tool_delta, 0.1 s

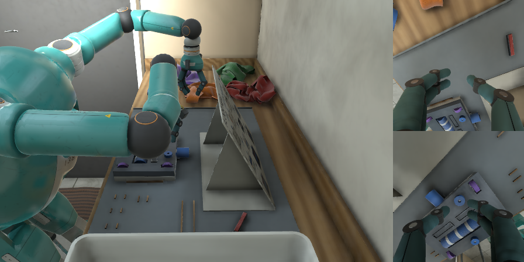R -90 506 844, 0 100 0, -62 0 -79, 32, tips 0 -25 145, 12 24 147, -12 24 147. L -18 472 1167, 0 100 -1, 90 -1 -43, 30, tips 0 24 145, 12 -23 146, -12 -22 146. Base. Camera 606, 0 49 87, 100 0 0

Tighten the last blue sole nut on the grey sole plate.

R501499511499501493500t500500500i500500500m500499500 L500500500500500500501t500499500i500500500m500501500 B500500500
